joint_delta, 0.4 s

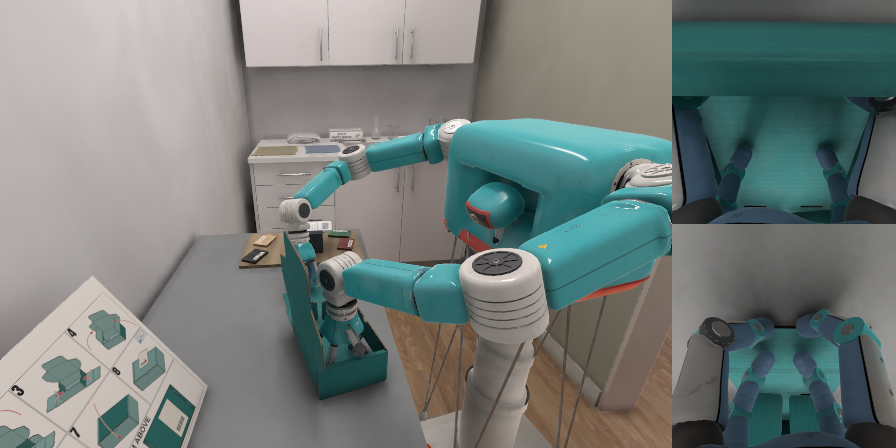R joints 61 49 -72 79 94 -63 -103, 512 -224 817, -1 32 -95, -75 62 22, 26, tips 0 -20 123, 22 0 123, 0 20 123, -20 0 123. L joints 75 24 -83 73 -99 74 114, 489 71 815, 0 -1 -100, 65 76 0, 85, tips 0 50 123, 50 0 122, 0 -49 123, -50 0 123. Torso joints 456. Base. Camera 647 620 1374, -24 -89 -40, -96 27 -1

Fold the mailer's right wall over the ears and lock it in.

R428500581445624514349502t500499501i499500501m500500500r500500500 L492491493484497494494501t500500500i496500501m500499500r498500501 T499 B500500500
